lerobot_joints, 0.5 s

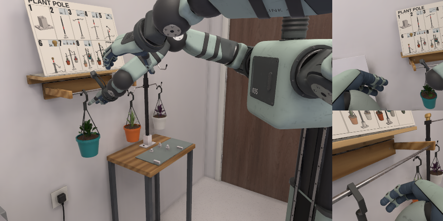R joints 112 -2 16 67 69 4 106, 671 -338 1112, 80 -30 -53, -35 -94 1, 36, tips 13 15 104, 20 63 105, 5 64 105, -8 34 56. L joints 136 54 61 116 21 -10 -18, 494 65 1288, -4 -70 -72, -92 30 -24, 81, tips 13 10 103, 18 -89 104, 3 -89 105, -11 -90 102. Torso joints 839. Base. Camera 472 656 1333, -10 -96 -26, -99 10 -1
{"right_j1.pos": 112.4, "right_j2.pos": -2.3, "right_j3.pos": 15.9, "right_j4.pos": 66.8, "right_j5.pos": 68.8, "right_j6.pos": 3.9, "right_j7.pos": 105.7, "right_grip.pos": 44, "right_thumb_x.pos": 12.7, "right_thumb_y.pos": 15.0, "right_thumb_z.pos": 104.3, "right_index_x.pos": 19.8, "right_index_y.pos": 63.4, "right_index_z.pos": 105.1, "right_middle_x.pos": 4.8, "right_middle_y.pos": 63.6, "right_middle_z.pos": 104.9, "right_ring_x.pos": -8.1, "right_ring_y.pos": 34.1, "right_ring_z.pos": 55.7, "left_j1.pos": 136.3, "left_j2.pos": 54.1, "left_j3.pos": 61.1, "left_j4.pos": 116.1, "left_j5.pos": 21.5, "left_j6.pos": -10.2, "left_j7.pos": -18.3, "left_grip.pos": 100, "left_thumb_x.pos": 12.6, "left_thumb_y.pos": 10.3, "left_thumb_z.pos": 103.3, "left_index_x.pos": 17.8, "left_index_y.pos": -89.0, "left_index_z.pos": 104.3, "left_middle_x.pos": 3.3, "left_middle_y.pos": -89.5, "left_middle_z.pos": 105.3, "left_ring_x.pos": -10.6, "left_ring_y.pos": -90.1, "left_ring_z.pos": 102.1, "t1.pos": 838.8, "forward.pos": 0.0, "left.pos": 0.0, "turn_left.pos": 0.0}

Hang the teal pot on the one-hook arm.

{"right_j1.pos": 112.3, "right_j2.pos": -2.0, "right_j3.pos": 15.7, "right_j4.pos": 66.7, "right_j5.pos": 68.5, "right_j6.pos": 4.1, "right_j7.pos": 105.7, "right_grip.pos": 45, "right_thumb_x.pos": 12.9, "right_thumb_y.pos": 14.7, "right_thumb_z.pos": 104.0, "right_index_x.pos": 19.7, "right_index_y.pos": 62.8, "right_index_z.pos": 105.1, "right_middle_x.pos": 4.9, "right_middle_y.pos": 63.5, "right_middle_z.pos": 104.9, "right_ring_x.pos": -8.0, "right_ring_y.pos": 34.1, "right_ring_z.pos": 55.0, "left_j1.pos": 136.4, "left_j2.pos": 54.1, "left_j3.pos": 61.1, "left_j4.pos": 116.1, "left_j5.pos": 21.5, "left_j6.pos": -10.2, "left_j7.pos": -18.2, "left_grip.pos": 100, "left_thumb_x.pos": 12.6, "left_thumb_y.pos": 10.3, "left_thumb_z.pos": 103.3, "left_index_x.pos": 17.8, "left_index_y.pos": -89.0, "left_index_z.pos": 104.3, "left_middle_x.pos": 3.3, "left_middle_y.pos": -89.5, "left_middle_z.pos": 105.3, "left_ring_x.pos": -10.6, "left_ring_y.pos": -90.1, "left_ring_z.pos": 102.1, "t1.pos": 838.8, "forward.pos": -0.1, "left.pos": 0.0, "turn_left.pos": 0.0}
